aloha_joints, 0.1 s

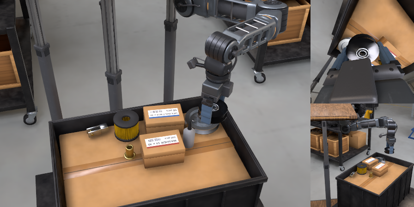R joints 17 102 81 83 78 99 78, 638 -502 1208, 0 -1 -100, 0 -100 1, 87. Torso joints 392. Camera 954 -1382 2028, -38 65 -65, 86 51 0
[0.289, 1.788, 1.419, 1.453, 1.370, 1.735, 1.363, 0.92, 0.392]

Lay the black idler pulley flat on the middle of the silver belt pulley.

[0.196, 1.779, 1.387, 1.659, 1.336, 1.725, 1.244, 0.82, 0.391]
